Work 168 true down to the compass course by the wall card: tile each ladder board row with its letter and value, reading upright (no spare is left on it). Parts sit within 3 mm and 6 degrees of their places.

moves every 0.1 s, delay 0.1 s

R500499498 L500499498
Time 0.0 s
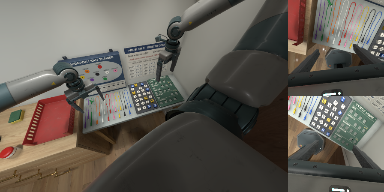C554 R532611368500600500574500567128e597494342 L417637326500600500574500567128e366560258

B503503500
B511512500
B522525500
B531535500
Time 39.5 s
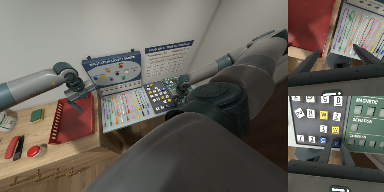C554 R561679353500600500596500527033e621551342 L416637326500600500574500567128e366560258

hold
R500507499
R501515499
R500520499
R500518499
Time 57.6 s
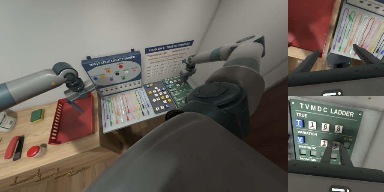C554 R595681415500600500595500531025e613559350 L416637326500600500574500567128e366560257

hold
hold
R499500499
R499502499
R500505499
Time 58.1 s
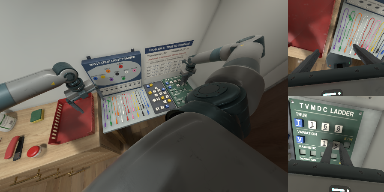C554 R595681415500600500595500531025e612559350 L416637326500600500574500567128e366560257

R500507499
R500508499
R499507499
R500504498
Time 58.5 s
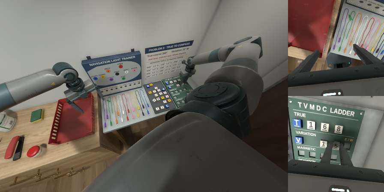C554 R595684415500600500595500531025e611561351 L416637326500600500574500567128e366560257

hold
hold
R500500499500500500510
R500500499500500500508
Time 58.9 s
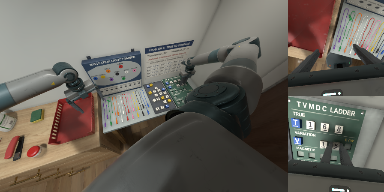C554 R595685415500600500595500531025e611561351 L416637326500600500574500567128e366560258

hold
hold
R500497498
R500490498
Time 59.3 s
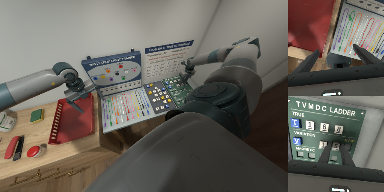C554 R595685415500600500595500531033e611562351 L416637326500600500574500567128e366560257

R499483498
R494480494
R486482488
R472487477
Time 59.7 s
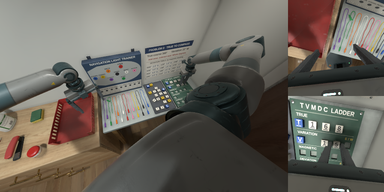C554 R593680413500600500595500531033e613558350 L416637326500600500574500567128e366560257

R459491467
R448495459500499501500
R443497455
R442498454
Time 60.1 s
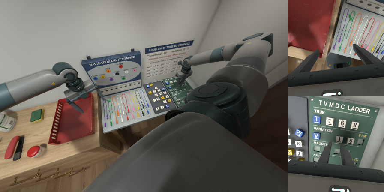C554 R578678402500600501595500532033e616555348 L416637326500600500574500567128e366560258

R441499454499499500500
R441499454
R441499454499498500500
R443499454
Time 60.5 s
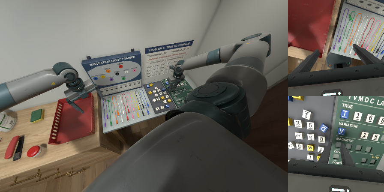C554 R558678387500600500595500533033e614557349 L416637326500600500574500567128e366560258

R446499456e485515514
R457500465e484512514
R469501476
R484501487
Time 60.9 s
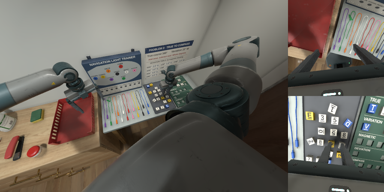C554 R543678375500600500594500533033e609561353 L417637326500600500574500567128e366560258

hold
R499499497
hold
hold
hold
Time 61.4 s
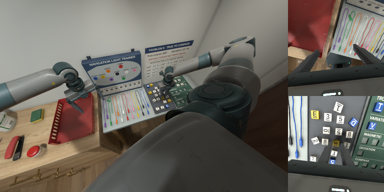C554 R541679373500600500594500534033e608562354 L417637326500600500574500567128e366560258

R500507499
R500514499
R500519499
R499517498
R500512498
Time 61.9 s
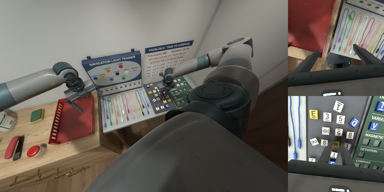C554 R541683374500600500594500534033e606564355 L416637326500600500574500567128e366560258

hold
hold
hold
R500499499501500500467
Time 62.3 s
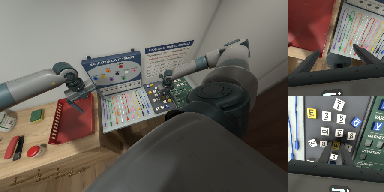C554 R541686373500600500594500534033e606565356 L417637326500600500574500567128e366560258

hold
hold
R500499498500500500500
R500497498
R500489498
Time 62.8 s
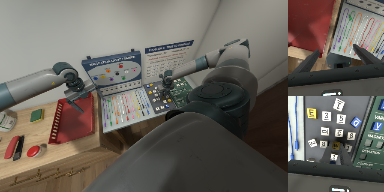C554 R541686374500600500594500534025e606565356 L416637326500600500574500567128e366560258

R501480499
R506475503
R514476509
R528482519
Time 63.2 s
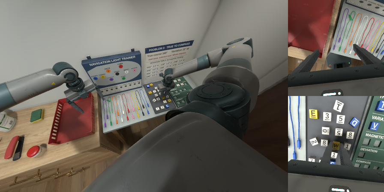C554 R542680374500600500594500534025e609561353 L417637326500600500574500567128e366560258

R542488528
R552493535500501500500
R557496539
R559498540
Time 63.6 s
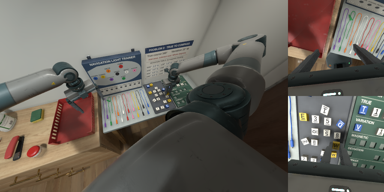C554 R556676384500600500594501533025e615556348 L417637326500600500574500567128e366560258

R560498540
R560498540501501500500
R560498540
R560499540
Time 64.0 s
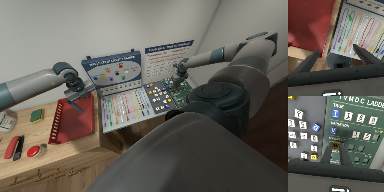C554 R576676397499600500595501532025e617554346 L416637326500600500574500567128e366560258

R559499540501501499500
R557499539
R554500537
R544503529
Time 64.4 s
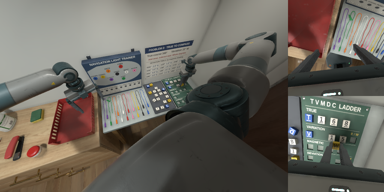C554 R595677411499600500595501531025e615556348 L416637326500600500574500567128e366560257

R531506520
R517509510
R507509504
R502506500
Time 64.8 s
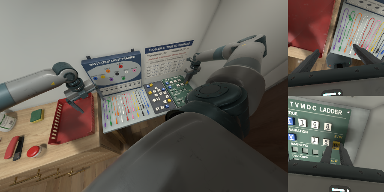C554 R605679418499600500595500531025e612559350 L416637326500600500574500567128e366560257

hold
hold
hold
R499501498
R500504498500501500500
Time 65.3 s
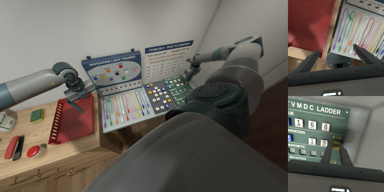C554 R606681418500600500595500531025e612560351 L416637326500600500574500567128e366560257

R500506498
R500507499
R500508499
R500507499
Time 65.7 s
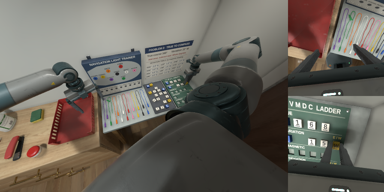C554 R606683418500600500595500531025e611562352 L416637326500600500574500567128e366560257

R500505498
hold
hold
R500500498500500500510
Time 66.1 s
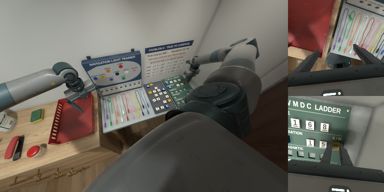C554 R606685418500600500595500531025e610563352 L416637326500600500574500567128e366560258

R499500499500500500507
hold
hold
R500496498
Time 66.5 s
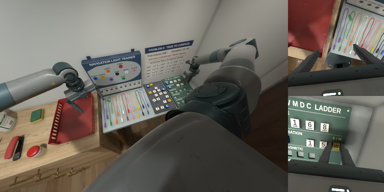C554 R605685418500600500595500531032e610563352 L416637326500600500574500567128e366560257

R500490498
R499483498500499500500
R492481498500496500500
R482482496500492500500
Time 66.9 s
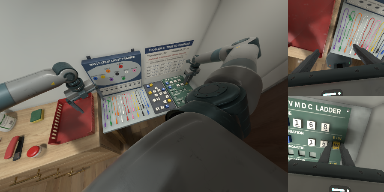C554 R605681418500600500595500532032e611561351 L416637326500600500574500567128e366560257

R463487494500483500500
R445491491500475500531
R431495490500469500500
R425497489500466500500
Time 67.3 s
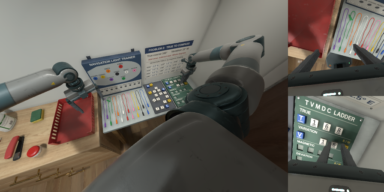C554 R590678416500600500584500554063e612559351 L416637326500600500574500567128e366560257

R423498488500465500500
R423498489500465501500e479510517
R424498488500465501500
R423498489500465500500
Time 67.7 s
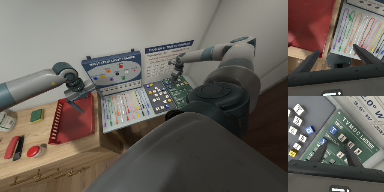C554 R564678413500600500556500583063e606562355 L416637326500600500574500567128e366560257

R423498488500465500500
R423498488500465500500
R423498488500465500500
R423498488500465500500e457515523
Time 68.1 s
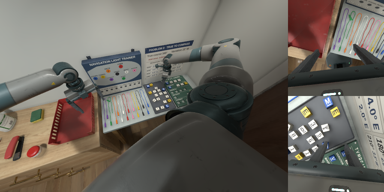C554 R538678409500600500518500598063e596567362 L417637326500600500574500567128e366560257

R425499488500466500500
R429499489500467501500
R443500491500474500500
R460501493500482500500
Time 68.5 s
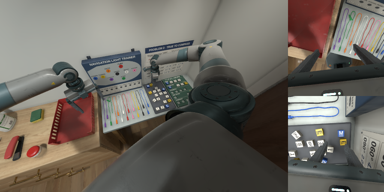C554 R515678406500600500480500598063e582572369 L417637326500600500574500567128e367560257

R479500496501490500500
hold
hold
hold
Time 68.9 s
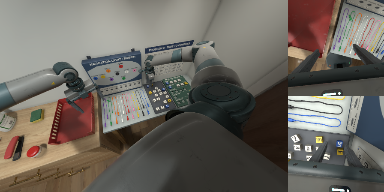C554 R509678405500600500472500596063e578573370 L417637326500600500574500567128e367560258

R500499499
hold
R500503499
R500511499
R500517498499500500500
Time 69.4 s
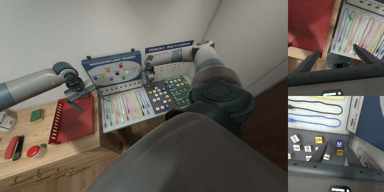C554 R509680405500600500472500596063e578574370 L417637326500600500574500567128e367560258

R500518498
R500514498
R500508499
R500503499501500500460
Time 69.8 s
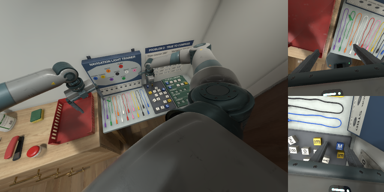C554 R509685405500600499472501596063e576576370 L417637326500600500574500567128e367560257

R501500499501500500460
R500499498500500500460
R500498499500500500475
R500498499
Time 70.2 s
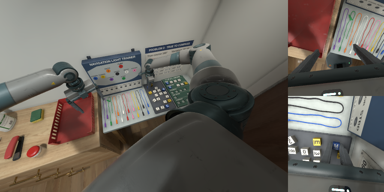C554 R509686405500600500472500596025e576577370 L417637326500600500574500567128e366560258

hold
R500493498
R500484498
R504477498500503500500
R509474496500508500500
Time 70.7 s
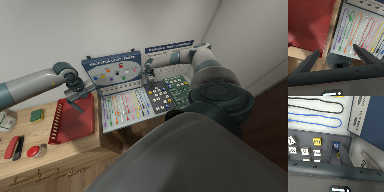C554 R510683405500600500472500596025e577575370 L417637326500600500574500567128e367560257

R522478493500517500500
R538484488500529500500e532484489
R551491484500538500500
R558496482500545500500
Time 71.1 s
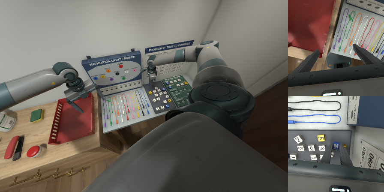C554 R518677403500600500494500600025e588570366 L417637326500600500574500567128e367560257

R561498482499547500500
R562499482499548500500
R562498482499548500500
R562498481500548500500
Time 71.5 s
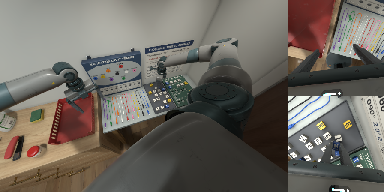C554 R538676398500600500546500589025e602564358 L417637326500600500574500567128e366560258

R561499481500547500500
R560500481500546500500
R552502484499541500500
R540505488499531499500
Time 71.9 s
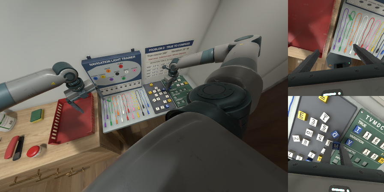C554 R558676392499600500586501552025e614557349 L416637326500600500574500567128e366560258

R525508492500519499500
R512510496500509499500
R504509498
R500505498500501500500
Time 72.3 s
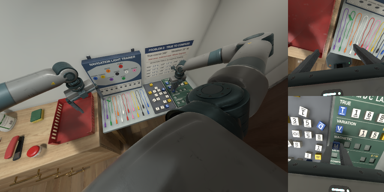C554 R566679390500600499595500531025e615556348 L416637326500600500574500567128e366560258

hold
hold
hold
hold
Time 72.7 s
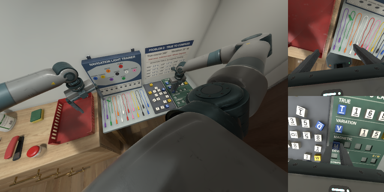C554 R566681389500600499595500531025e615556348 L416637326500600500574500567128e366560258

R500501500
R500503501501499500500
R501506501
R500507500
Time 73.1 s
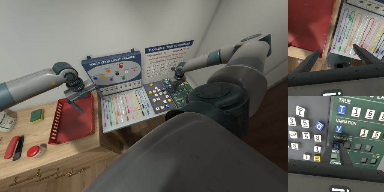C554 R567682390500600500595500531025e615557348 L416637326500600500574500567128e366560258

R500508499
R500508498
hold
hold
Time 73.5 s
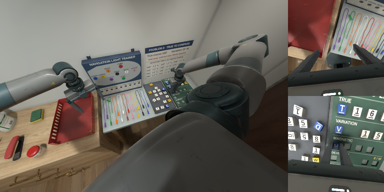C554 R567685390500600500595500531025e614558349 L416637326500600500574500567128e366560258

hold
hold
R500500499500500500510
R500500499500500500508
hold
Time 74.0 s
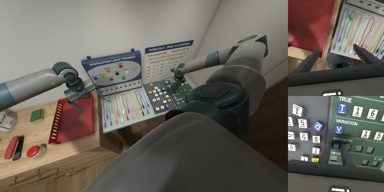C554 R567685390500600500595500531033e613558350 L416637326500600500574500567128e366560258

hold
R500494498
R500486498
R497481496
